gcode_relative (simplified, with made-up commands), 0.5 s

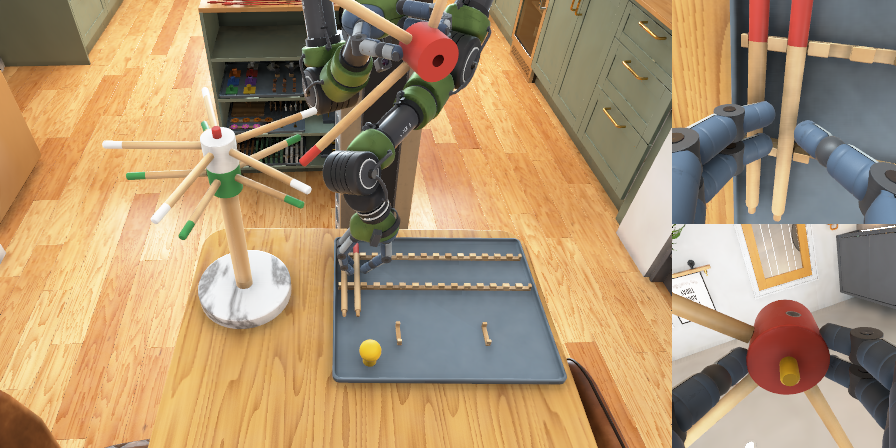R 621 -137 1488, 97 25 6, -26 96 12, 42, tips 0 -29 144, 12 30 146, -12 31 147. L 527 -175 992, -4 -22 -97, 14 96 -23, 13, tips 0 15 146, 12 -14 146, -12 -14 146. Base. Camera 1198 -315 1762, -71 10 -69, 14 99 0

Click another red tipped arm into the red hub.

T1 G91 G1 X-0.8 Y1.0 Z0.4 A0.0 B0.0 C0.0 S27.5
T2 G91 G1 X-0.3 Y1.5 Z-16.4 A0.0 B0.0 C0.0 S0.0
T2 M100 (thumb) 0.0 -6.3 -1.1
T2 M100 (index) 0.0 1.8 0.0
T2 M100 (middle) 0.0 1.9 0.0
